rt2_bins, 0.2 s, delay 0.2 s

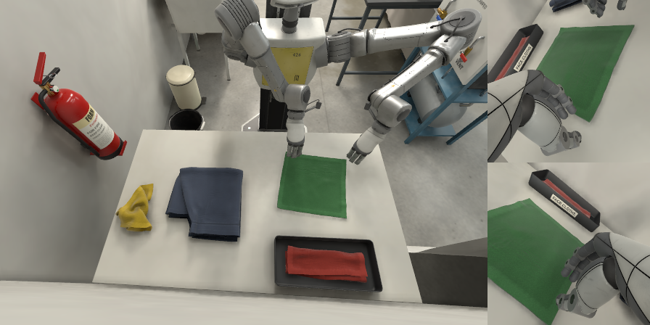R 512 42 87, 3 0 -100, 100 -2 3, 28, tips 15 29 134, 25 72 135, 7 73 135, -11 73 131. L 514 297 72, -11 10 -99, -75 65 15, 29, tips 15 -29 134, 25 -73 135, 6 -74 135, -12 -74 131. Base. Camera 1043 -111 919, -48 -6 -87, -6 100 -4

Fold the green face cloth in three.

0 127 129 125 128 128 128 186 128 128 128 128 128 128 128 128 128 128 128 128 131 120 128 125 122 148 229 129 114 126 127 134 127 128 131 127 128 128 128 128 128 128
